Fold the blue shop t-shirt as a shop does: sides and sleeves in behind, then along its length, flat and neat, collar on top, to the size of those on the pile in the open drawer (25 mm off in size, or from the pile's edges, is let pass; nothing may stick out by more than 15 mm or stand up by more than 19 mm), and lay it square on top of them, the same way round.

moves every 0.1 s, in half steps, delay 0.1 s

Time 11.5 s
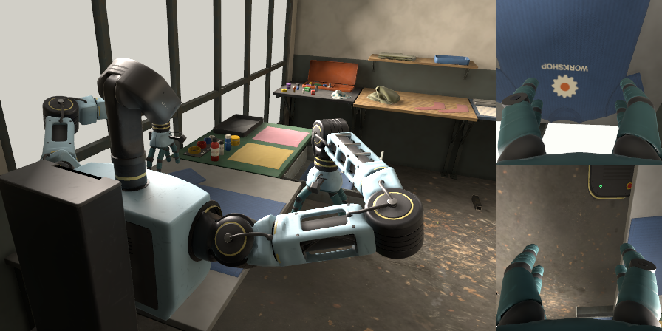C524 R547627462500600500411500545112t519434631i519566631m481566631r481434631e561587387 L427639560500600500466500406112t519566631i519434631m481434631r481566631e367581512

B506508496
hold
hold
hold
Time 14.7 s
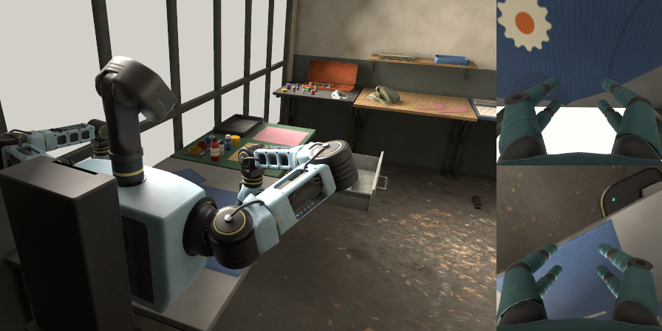C524 R504662501500600499429500430054t519463631i519534631m481534631r481466631e547585441 L371666562500600500463500407058t519538631i519464631m481464631r481536631e334604495

R475552519502452501500i500502500m500502500r500498500 L463540494t500499500i500501500m500501500r500499500
R479550517502454501500t500497500 L467540495t500500501i500498500m500498500r500502500
R481548514502458501500 L472538495t500499500
R485546512503462499500 L476538496502502501500t500499500
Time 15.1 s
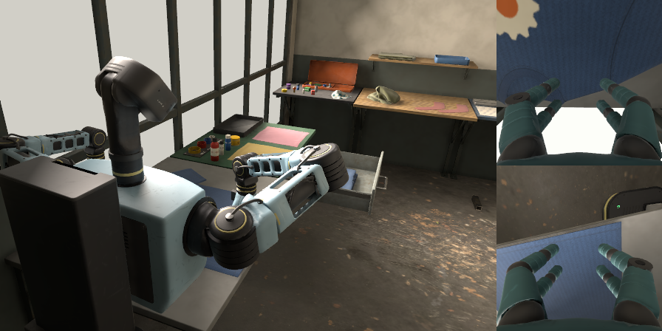C524 R500670504500600499449500414055t519464631i519535631m481535631r481465631e544589446 L365672562500600499463500407056t519536631i519464631m481464631r481536631e333606493

R487544508503468499500 L481534497
R491542506500478500500 L483532496
R493538503 L486530495
R494534501 L489528495
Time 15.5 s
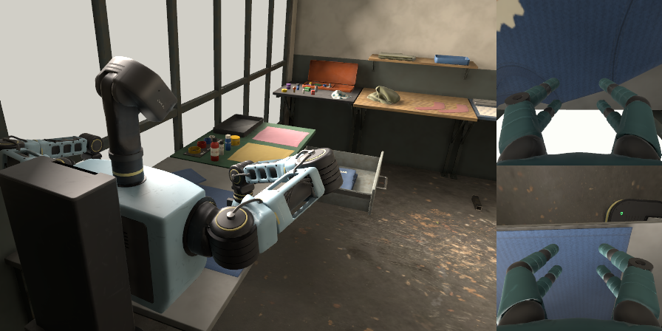C524 R498677506500600500462500408056t519464631i519535631m481535631r481465631e542593449 L362678562500600500462500407055t519536631i519464631m481464631r481536631e333607493

R496530502502498501500 L492524494
R497520501 L495516497
hold
R501504498
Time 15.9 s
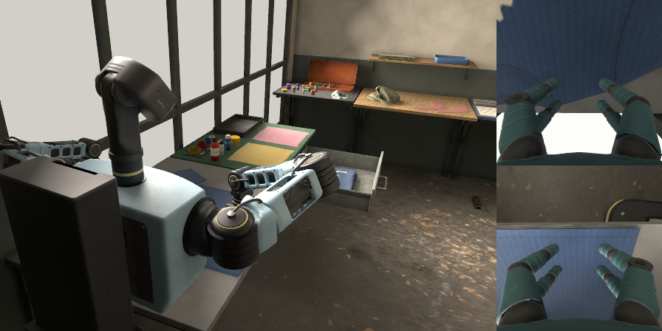C524 R497681506500600500462500407056t519464631i519535631m481535631r481465631e541596451 L361681562500600500462500407055t519536631i519464631m481464631r481536631e333607493

hold
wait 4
R501498496 L502498497
hold
L502496497
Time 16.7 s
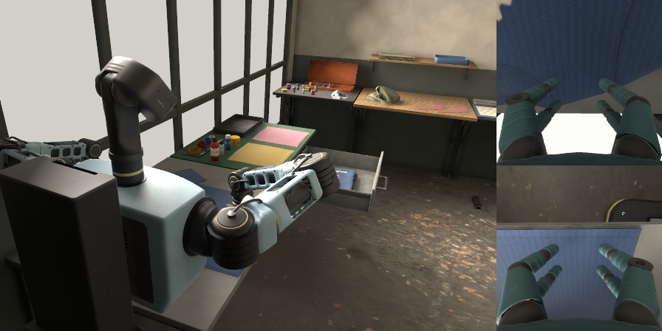C524 R498681506500600500462500407056t519464631i519535631m481535631r481465631e541596450 L361681562500600500462500407055t519536631i519464631m481464631r481536631e333607493

hold
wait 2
R502504497 L499504497
R501510498 L499512497
R501518498 L498518499
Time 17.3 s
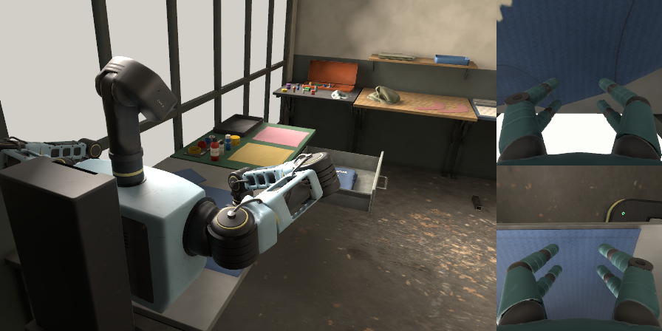C524 R498682506500600500462500407056t519464631i519535631m481535631r481465631e541596450 L361682562500600500462500407055t519536631i519464631m481464631r481536631e333607493

R501524498 L498524499
R501528498 L496526499
R501528498 L496526499
R501526498 L496524499
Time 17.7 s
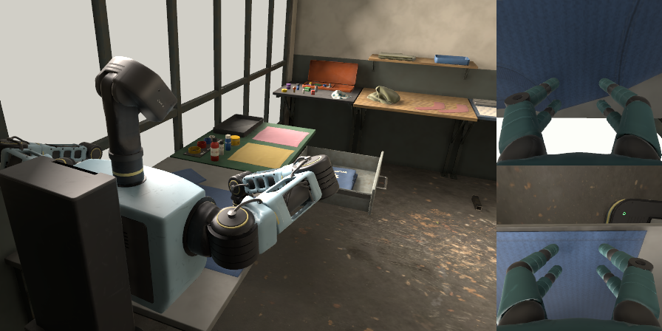C524 R498686506500600500462500407056t519464631i519535631m481535631r481465631e541598451 L360686562500600500462500407055t519536631i519464631m481464631r481536631e334607494

R501522498 L498520499
L498514499
L499506497
hold
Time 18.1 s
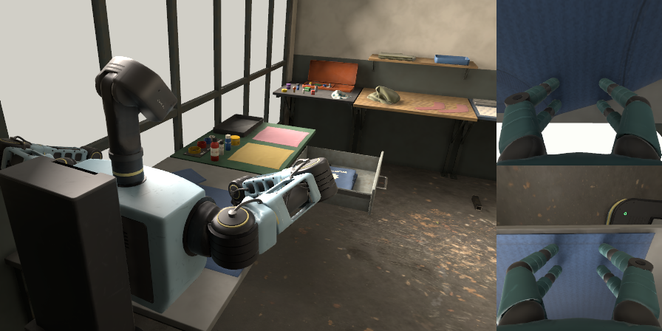C524 R498689506500600500462500407056t519464631i519535631m481535631r481465631e540600452 L360689562500600500462500407055t519536631i519464631m481464631r481536631e334607495

hold
R499500497
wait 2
R502500497 L501500498
R502502497 L501502498
R502504497 L501504498
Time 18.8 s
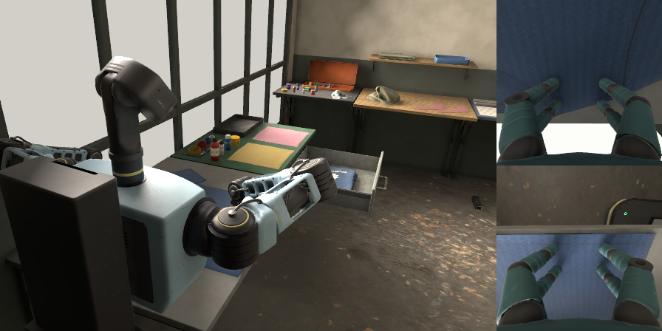C524 R498689506500600500462500407056t519464631i519535631m481535631r481465631e540600452 L360689562500600500462500407055t519536631i519464631m481464631r481536631e334607495

R501506498 L501504498
R501506498 L499506497
R499506497 L499506497
R499506497
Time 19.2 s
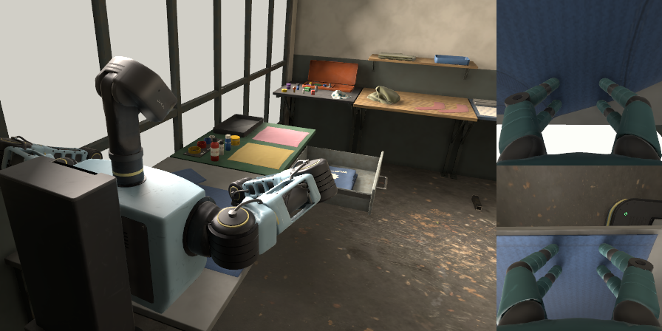C524 R498690506500600500462500407056t519464631i519535631m481535631r481465631e540600452 L360690562500600500462500407055t519536631i519464631m481464631r481536631e335607495

R498506499 L499504497i500499501m500499501
R500506500i500501500m500501500r500499500
Rt500501500 L501504498500500500500t500501500
R501504498 L501504498
hold
Rt500500501i500501501
R499504497m500501501
Rr500498501
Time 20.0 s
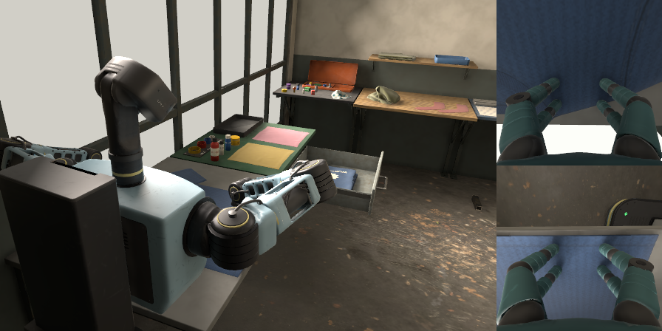C524 R498690506500600500462500407056t519464632i519536631m481536631r481464631e540600452 L360690562500600501462501407056t519536631i519465631m481465631r481536631e335607495

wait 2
R499504497500500500500t500501500i500499500m500499500r500501500 Lt500499500i500501500m500501500r500499500
Rt500506499i500491499m500491499r500509499 Lt500494500i500509499m500508499r500492500
Rt500511498i500483497m500483497r500517497 Lt500489499i500516497m500516497r500484498
Rt500514498i500480496m500480496r500520496 Lt500487498i500520496m500520496r500481497
R501504498t500509498i500486497m500486497r500514497 Li500513498m500513498r500487498
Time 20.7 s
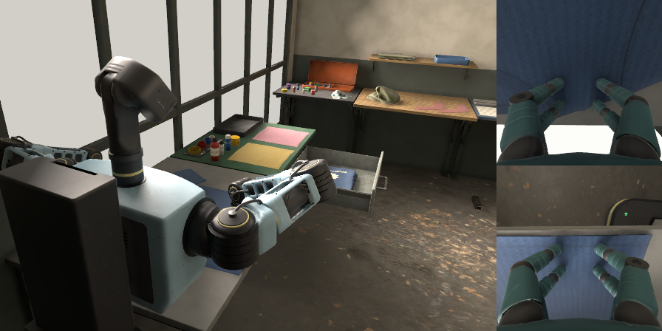C524 R498690506500600500462500407032t519474630i519522629m481522629r481477629e540601452 L360690562500600500462500407034t519527630i519477629m481477629r481523630e335607495

Rt500502499i500497499m500497499r500504499 Lt500494500
Rt500494501i500509502m500508502r500492502 Li500501501m500501501r500499501
Rt500491502i500515503m500514503r500486503 Li500499501m500499501r500501501
Rt500491502i500514503m500514503r500486503 L499504497i500499501m500499501r500502501
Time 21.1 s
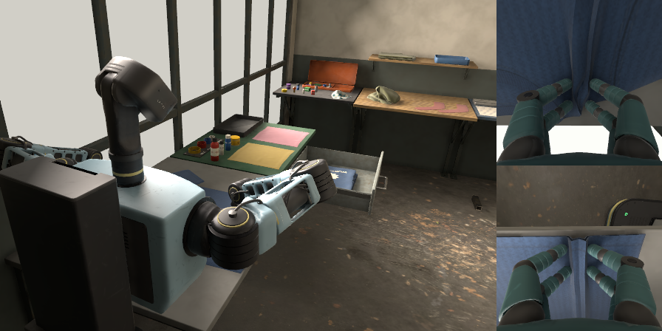C524 R498690506500600500462500407035t519473630i519524630m481523630r481477630e540600452 L360690562500600500462500407023t519522630i519482629m481482629r481518629e335607495

Rt500493502i500512502m500512502r500488502 L499504497i500499501m500499501r500502501
Ri500509501m500510501r500491501 Lt500500501i500498501m500498501r500502501
Rr500493500 Lr500502501
Ri500501500m500501500r500499500 Li500498501m500498501
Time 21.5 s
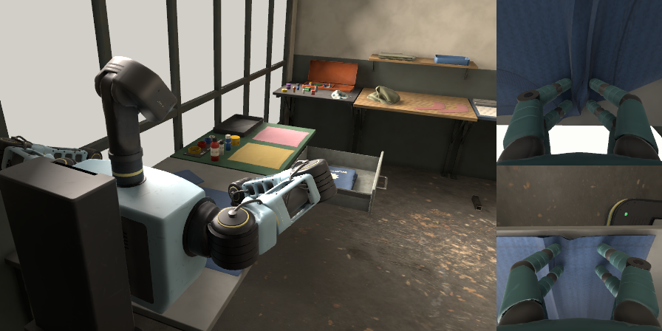C524 R498690506500600500462500407052t519467632i519534631m481534631r481466631e540600452 L360690562500600500462500407024t519521630i519482630m481482630r481519630e335607495

Rt500508498i500488498m500488498r500512498 Lt500503501i500496501m500496501r500504501
Rt500516496i500475494m500475494r500526494 Lt500506500i500492501m500492501r500507500
Rt500523493i500465488m500465488r500535488 Lt500508500i500489501m500489501r500510500
Rt500516496i500476492m500476492r500523492 Lt500508501i500490501m500490501
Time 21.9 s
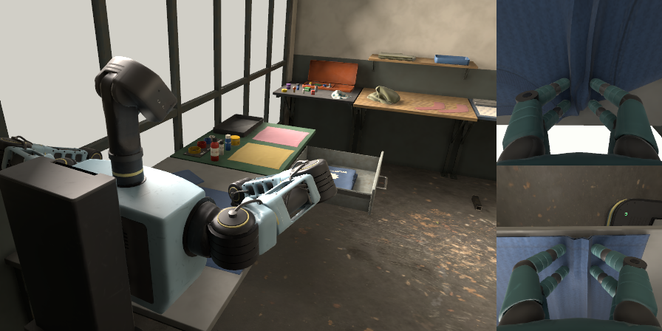C524 R498691506500600500462500407015t519482628i519513626m481513626r481487627e540601452 L360690562500600500462500407033t519525630i519477630m481477630r481525631e335607495

Rt500507500i500492499m500491499r500508499 Lt500506501i500491501m500491501r500507501
Rt500501502i500502503m500498501r500503501 Lt500505501i500492501m500492501
Rt500500502i500503503m500500502r500501502 L499504497r500501501
R501504498t500499501i500503502m500501501r500500501 Li500495501m500495501
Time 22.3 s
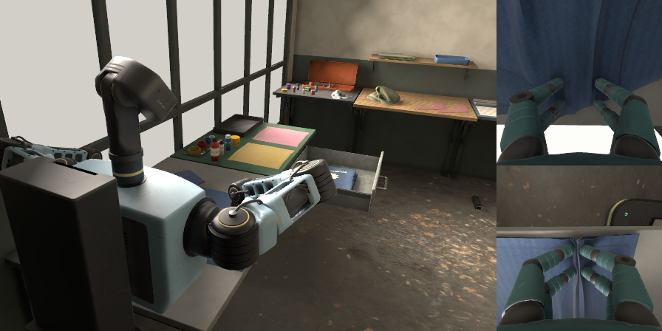C524 R498691506500600500462500407007t519486629i519509627m481511628r481489628e540601452 L360690562500600500462500407045t519531631i519469631m481469631r481531631e335607495

Rt500499501i500503502m500501501r500499501
Ri500503502m500501501r500498501 Lt500501500i500499500m500499500r500498499
Rt500498502i500504502m500502502r500497502 Lt500496499i500507499m500507499r500493498
Rm500502502 Lt500492499i500513498m500513498r500488498
R501504498 Lt500491499i500513498m500513498r500488498
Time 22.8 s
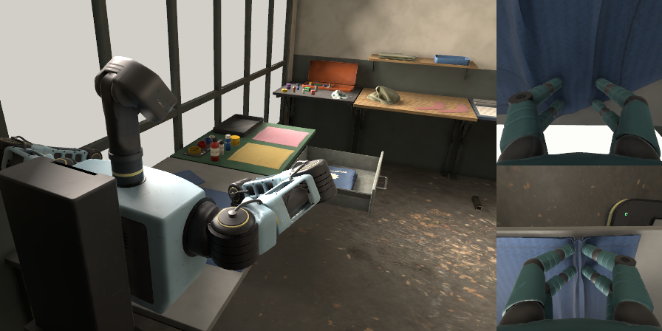C524 R498690506500600500462500407010t519486630i519513629m481512629r481488629e540601452 L360690562500600500462501407039t519528630i519473630m481473630r481525630e335607495

Rm500502501r500498501 Lt500491499i500512498m500512498r500489498
Rt500495501i500505501m500505501r500495501 Li500506499m500506499r500494499
R499504497t500490501i500511501m500511501r500489501 Lt500497500m500502500r500498500
Rt500487501i500514501m500515501r500486501 L499504497i500500501m500500501
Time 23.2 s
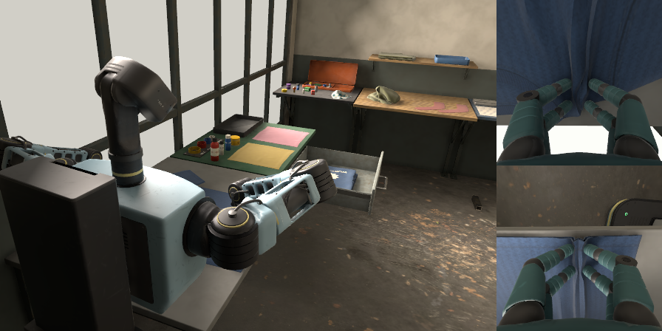C524 R498690506500600500462500407017t519483630i519517630m481516630r481484630e540600452 L360690562500600500462500407022t519520629i519482629m481482629r481515629e335607496

Rt500488501i500513501m500514501r500487501 Lt500500501i500499501m500499501r500502501
Rt500491501i500510501m500511501r500489501 Li500498501m500498501
Rt500493500i500508501m500509501r500491501 Lr500502501
Rt500495500 Li500498501m500498501
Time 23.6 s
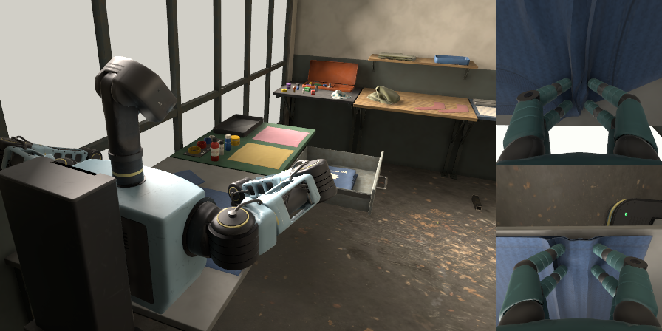C524 R498690506500600500462500407041t519471631i519528631m481528631r481472631e540600452 L360690562500600500462500407022t519520630i519482630m481481630r481517630e335607496

Rt500498500i500503500m500503500r500497500 Lt500501501r500502501
R501504498t500509499i500489498m500488498r500512498 Lt500502501i500497501m500497501r500503501
Rt500519495i500473492m500473492r500527492 Lt500505501i500495501m500495501r500506501
Rt500527490i500461483m500461482r500539482 Lt500506501i500493501m500493501r500508501
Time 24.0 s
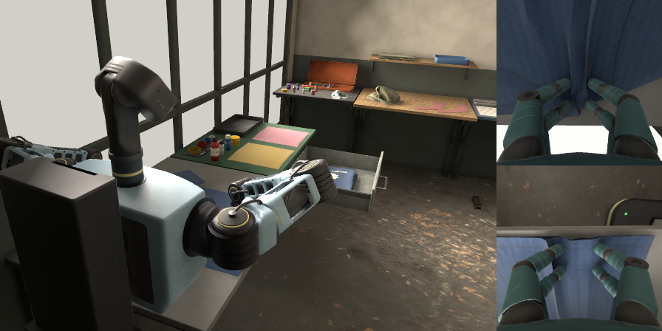C524 R498690506500600500462500407025t519478629i519520629m481519629r481481629e540601452 L360690562500600500462500407024t518520630i519480630m481480630r481519630e335607496

Rt500521492i500470486m500470486r500530486 L499504497t500506501i500493501m500493501r500507501
R500502500t500509499i500489497m500486496r500514496 L498504496t500506501i500493501m500494501r500506501
Rt500503501i500497500m500494499r500507499 Lt500505501m500494501r500505500
R501504498t500501501i500499501m500496500r500504500 Li500495501m500495501r500504500
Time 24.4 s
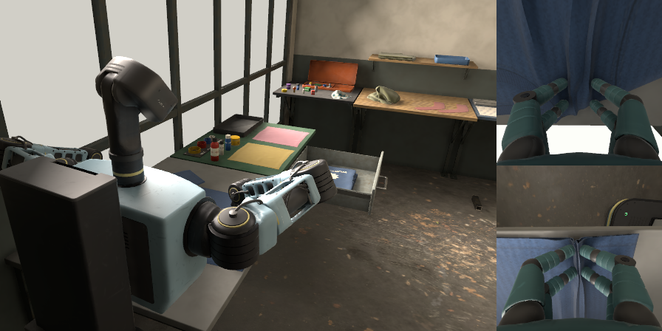C524 R498691506500600500462500407004t519488628i519508627m481510627r481490628e540601452 L360690562500600500462500407035t518525631i519475631m481475631r481526631e335607495

R501506498t500500501i500500501m500498500r500502500 Lt500504500m500496501r500503500
Rt500499502i500502502m500500501r500500501
Ri500503502m500501501r500499501 L499504497r500499500
R501506498t500498502i500503502m500502502r500498502 Lt500497500i500503500m500503500r500496500
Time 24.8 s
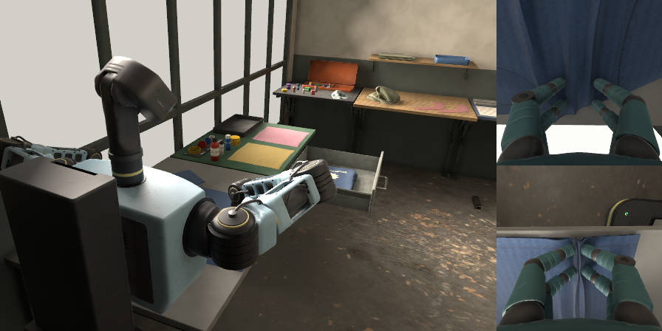C524 R498691506500600500462500407007t519488629i519511628m481511629r481489629e540601452 L360690562500600500462501407040t518528631i519473631m481473631r481528631e335607495

R501506498 Lt500491499i500511498m500511498r500489498
Rr500498501 Lt500487497i500519495m500519495r500482495
R501506498i500502501r500498501 Lt500486496i500521493m500521493r500480493
Rt500496501i500505501m500504501r500496501 L499504497t500491498i500513496m500513496r500488496
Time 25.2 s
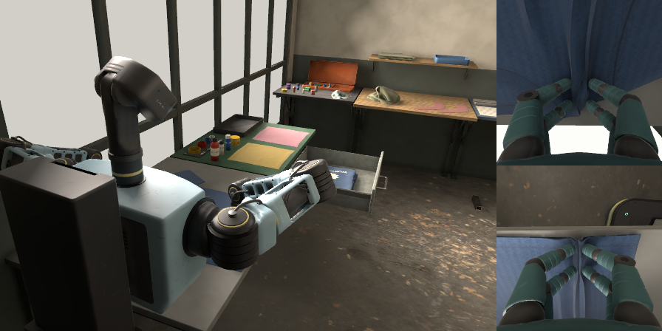C524 R498690506500600500462500407008t519487630i519512629m481512629r481488629e540601452 L360690562500600500462500407012t519516628i519488627m481488627r481512627e335607495

R499504497t500492502i500509502m500509502r500491502 Lt500496500i500503500m500503500r500497500
Rt500489502i500511502m500511502r500488502 Lt500500501i500498502m500500501r500500501
Rt500490501i500510501m500511501r500489501 L501502498t500501502i500497503m500498502r500502502
R501506498t500491501i500509501m500509501r500491501 L500504500i500497502m500498502r500502502
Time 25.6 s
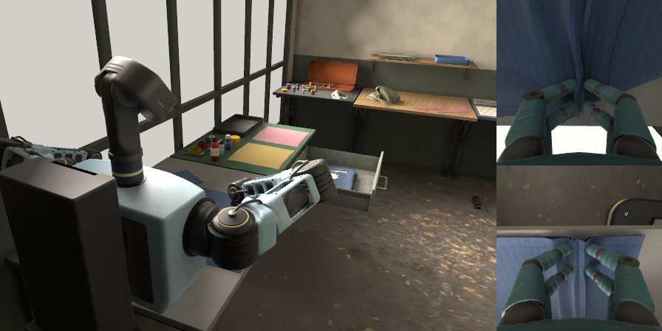C524 R498690506500600500462500407025t519479631i519520631m481520631r481480631e540600452 L360690562500600500462500407009t518514629i519489628m481488628r481512628e335607495

Ri500507500m500508500r500493500 Li500497502m500497502r500502502
Rt500495500i500506501m500506501r500494501 Lt500501501
R501504498t500499500i500502500m500502500r500498500 Lr500501501
Rt500507498i500490498m500489498r500511498 L499504497t500503501i500496501m500496501r500503501
Rt500516496i500477493m500477493r500523493 Lt500506501i500493501m500493501r500506501
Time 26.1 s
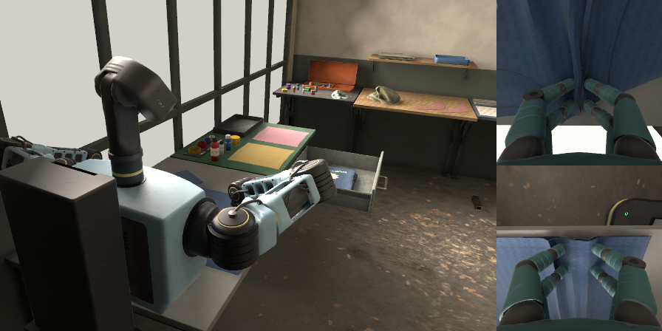C524 R498690506500600500462500407034t519475631i519525631m481525631r481475631e540601452 L360690562500600500462500407011t518514630i519488629m481487629r481514630e335607496

Rt500523491i500467485m500467485r500533485 Lt500507501i500491502m500491502r500508501
R501504498t500517494i500476489m500475489r500525489 Lt500507502i500492502m500492502r500507501
Rt500507499i500490497m500488496r500512496 Lt500506502i500492502m500493502r500506501
R499502497t500503500i500496499m500493498r500507498 Lt500505501i500493501m500493501r500505500
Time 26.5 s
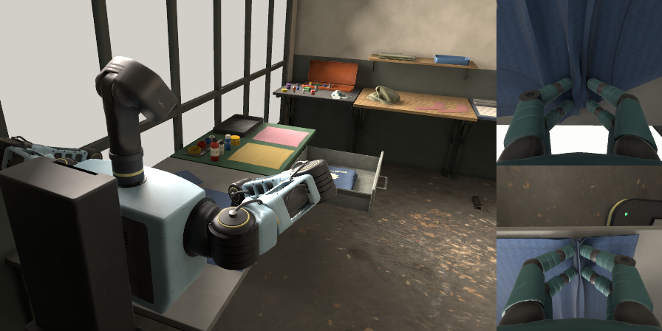C524 R498691506500600500462500407003t519489627i519508626m481510627r481490627e540601452 L360690562500600500462500407022t518520631i519482630m481481630r481520631e335607495

Rt500502501i500498501m500496500r500504500 L499504497t500505501i500494501m500494501r500504500
R501504498t500500501i500500501m500498500r500502500 Li500495501m500495501
Ri500501501m500500501r500500501 Lm500496501r500499500
R501506498t500499501i500501501 Lt500499500i500500501m500501500r500496500
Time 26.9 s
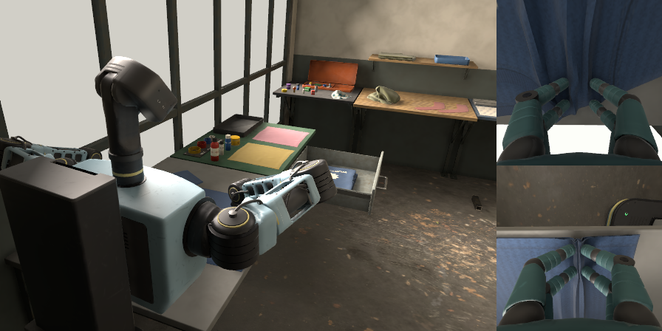C524 R498691506500600500462500407006t519488629i519510628m481511629r481489629e540601452 L360690562500600500462500407030t518523631i519477631m481477631r481524631e335607495

Rt500498501i500503501m500502501r500498501 Lt500493498i500510497m500510497r500490497
R501504498t500494502i500507502m500506502r500494502 Lt500486495i500521493m500521493r500481493
Rt500492502i500509502m500508502r500491502 Lt500482493i500526489m500526489r500476490
Ri500509502m500509502r500491502 Lt500489497i500516494m500516494r500485495
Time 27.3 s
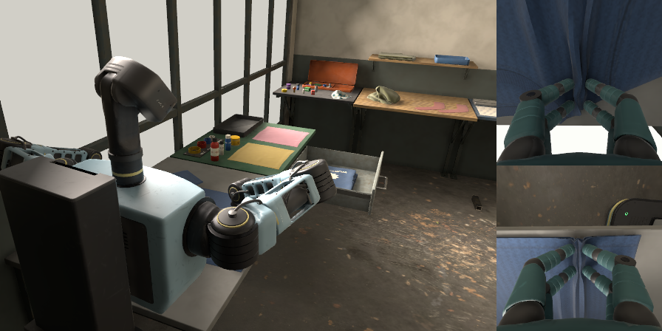C524 R498690506500600500462500407013t519485630i519514630m481514630r481486630e540601452 L360691562500600500462500407003t518511627i519492627m481491627r481510627e335607495

Rt500493502i500508502m500508502r500492502 L501500498t500496500i500505499m500507498r500494499
Rt500494501m500507501r500493501 L501502498t500499501i500502500m500503500r500498500
Ri500506501m500506501r500494501 Lt500500501i500501501m500501501r500500501
R501504498i500505501m500505501 Lt500501501i500499501m500500501r500501501
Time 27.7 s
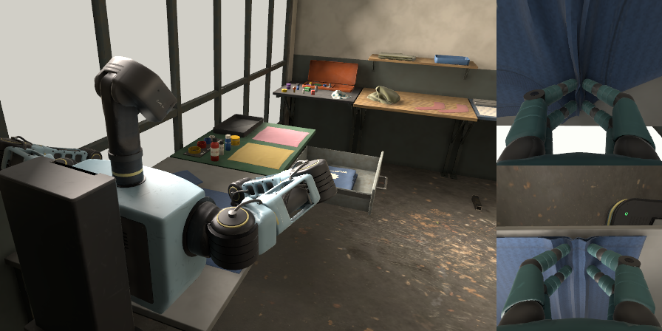C524 R498690506500600500462500407024t519479631i519520631m481520631r481479631e540601452 L360690562500600500462500407004t518511629i519491628m481490628r481511628e335607495

Lt500501501i500498501m500499501r500502501
Rt500502500i500497500m500497500r500503500 Lt500501501i500498501m500498501
Rt500507498i500490497m500490497r500510497 Lt500502501i500497501m500497501r500502501
Rt500510497i500484495m500484495r500516495 Lr500502501
Rt500509497 Lt500502501i500497501m500497501r500502501
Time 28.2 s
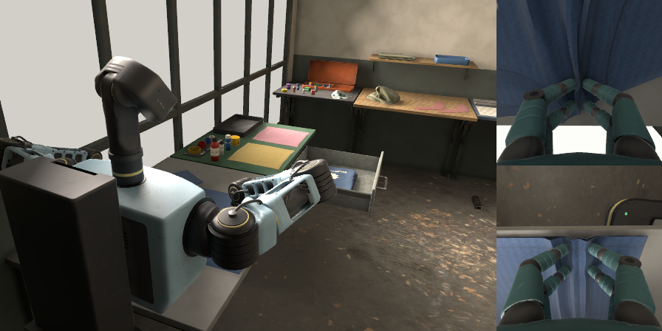C524 R498690506500600500462500407017t519483630i519516630m481516630r481484630e540601452 L360690562500600500462500407007t518512629i519489629m481489629r481513630e335607495

Rt500504500i500494499m500494499r500506499 Lm500497502r500502501
R499502497t500500501i500500501m500499501r500501501
R499504497i500502501m500500501r500500501 Li500498502r500502501
Ri500502501m500501501r500500501 L499504497t500502501m500497501
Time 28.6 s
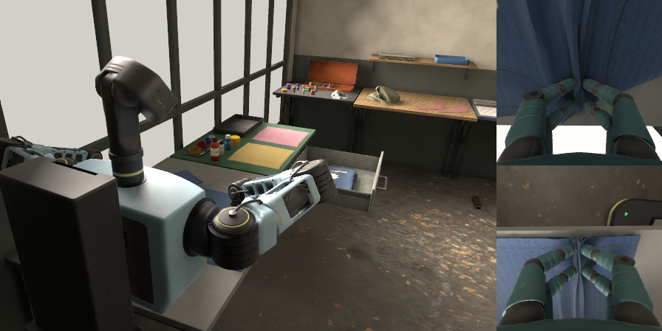C524 R498690506500600500462500407007t519487629i519510629m481511629r481489629e540601452 L360690562500600500462500407009t518512630i519487629m481488630r481514630e335607495

R501504498t500499501i500502501m500501501r500499501 Li500498501
Ri500502501m500502501r500498501
Ri500502501
Rt500498501i500503501m500503501r500497501 Lt500502501i500497501m500497501r500502500
Rt500496501i500505501m500504501r500496501 Lt500504501i500496501m500496501r500503500
Rt500495501i500506501m500505501r500495501 Lt500505501i500495501m500495501r500503501
Ri500505501m500505501r500495501 L499504497t500505501i500495501m500495501r500503501
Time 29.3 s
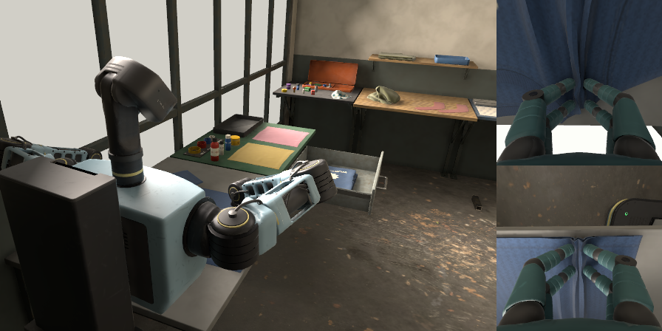C524 R498690506500600500462500407014t519485630i519515630m481514630r481486630e540601452 L360690562500600500462500407013t518515630i519486630m481486630r481516630e335607495

Rt500496501i500504501m500505501r500495501 Lt500505501i500495501m500495501
R501504498t500498501m500502501r500498501 Lt500502501i500498501m500498501r500501500
Rt500504499i500495499m500494498r500506498 Lt500497499i500505499m500505499r500494498
Rt500509497i500486495m500486495r500514495 L500504500t500492498i500511497m500511497r500488496
Rt500513495i500481492m500480492r500520492 Lt500489496i500517493m500516493r500483493
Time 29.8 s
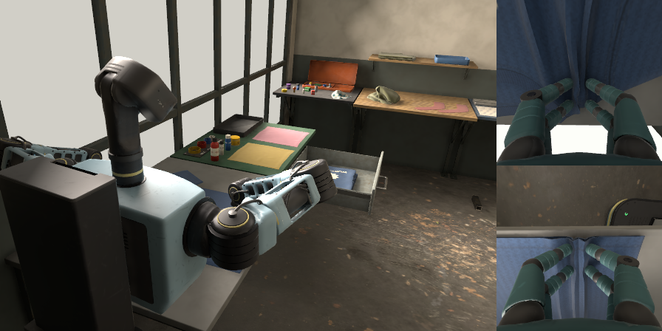C524 R498690506500600500462500407013t519485630i519515630m481514630r481486630e540601452 L360690562500600500462500407013t518515630i519486630m481486630r481514630e335607495

Rt500512495i500482491m500481491r500519491 Lt500489496i500516493m500516493r500484493
Ri500484492m500482491r500518491 Lt500491496i500514493m500515493r500485493
Ri500485493m500483492r500517492 Lt500492497i500512494m500513494r500487494
R501504498t500509497i500486494m500484493r500516493 L499502497t500493498i500511495m500512495r500489495
Rt500508497i500487494m500485493r500515493 L499504497t500494498i500510496m500511496r500490496
Ri500488495m500485494r500514494 Lt500495498i500509496m500510496
Rt500507497i500489495m500486494r500513494 Lt500496499i500508497m500509497r500492497
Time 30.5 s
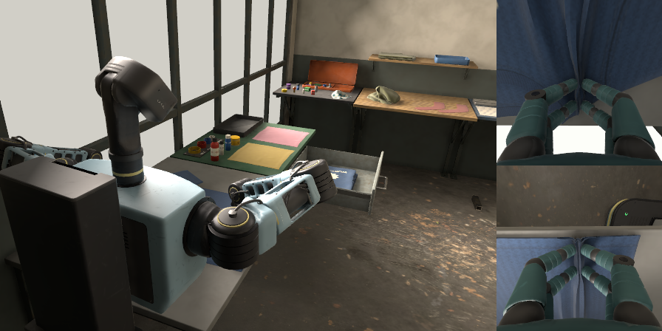C524 R498691506500600500462500407004t519489629i519509628m481510629r481490629e540601452 L360690562500600500462500407003t518510629i519491629m481490629r481510629e335607495

Rt500507498i500490496m500488495r500512495 Li500507498m500507498r500493498
Rt500508497i500487494m500485493r500515493 Lt500495499i500509497m500509497r500491497
Rt500515493i500478488m500476487r500524487 L499504497t500490496i500517492m500517492r500483492
Rt500518491i500473484m500472483r500528483 Lt500486493i500521488m500522488r500478488
Rt500523487i500467477m500465476r500534476 Lt500482490i500528482m500528482r500472482
Rt500523486i500467475m500465474r500535474 Lt500478488i500532478m500533478r500468478
Rt500524486i500467475m500465474 Lt500476486i500534475m500535474r500466475
L499502497i500535474m500536473r500465474
R499502497r500535474 Lt500476485
L499504497
R499504497
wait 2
R501496498 L499498497
R503490499 L500492500
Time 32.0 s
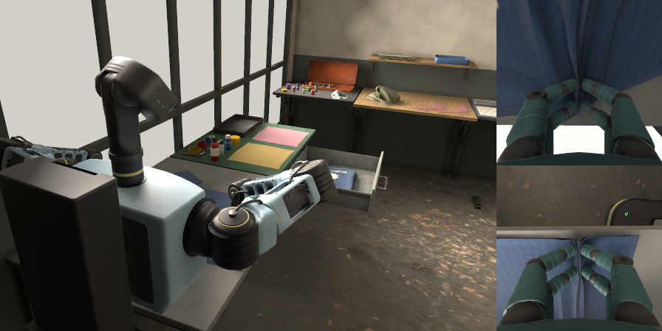C524 R498691506500600500462500407002t518490629i519508628m481509629r481491629e540601452 L360690562500600500462500407002t518509629i519492629m481491629r481509629e335607495

R503482502501500498500 L502484501501500498500
R502478504 L502478504
R504476505504500498500 L504474505504500498500
R506474506 L504474505
